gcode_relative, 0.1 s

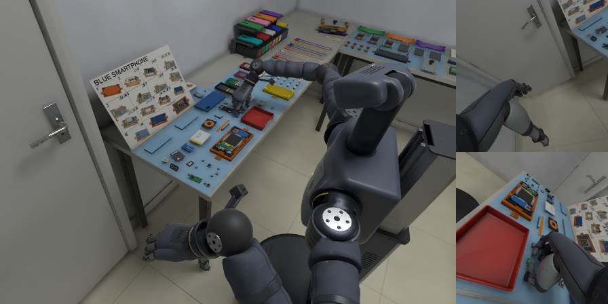R 507 -438 7, 0 0 -100, 32 95 0, 7, tips 17 32 106, 18 63 108, 6 44 74, -10 40 66, -21 39 60. L 364 405 219, 0 0 -100, -100 0 0, 96, tips 15 12 123, 21 -106 124, 4 -106 125, -13 -107 122, -28 -104 102. Base. Camera 203 635 800, 23 -68 -69, -93 -37 7

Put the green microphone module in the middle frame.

T1 G91 G1 X0.0 Y0.0 Z0.0 A0.0 B0.0 C0.0 S6.7
